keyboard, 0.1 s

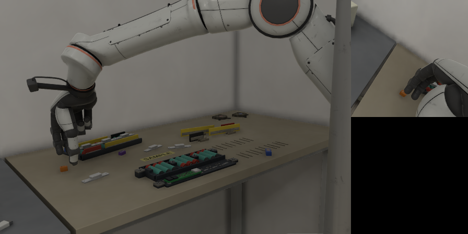R -291 274 883, -3 100 4, -52 -5 85, 66, tips 21 23 177, 33 111 178, 9 109 178, -14 57 94, -30 55 84. Base. Camera 1149, -1 21 98, 100 3 0

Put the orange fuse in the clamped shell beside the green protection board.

> a10 f2 w15 k1 l1 x18 thumb 0 3 0 index 0 -4 0 middle 0 -4 0
